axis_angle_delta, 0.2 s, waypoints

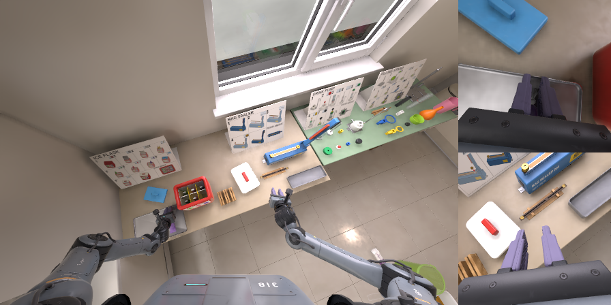R 323 -260 208, 63 -11 -77, -17 -99 0, 26. L 232 387 22, 58 19 -79, 31 -95 0, 16. Base. Head 0 69. Camera 216 0 1074, 36 0 -93, 0 -100 0

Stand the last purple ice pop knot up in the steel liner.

left position: 0.0 0.0 0.0; gripper: 1.3
base: 0.0 0.0 0.0
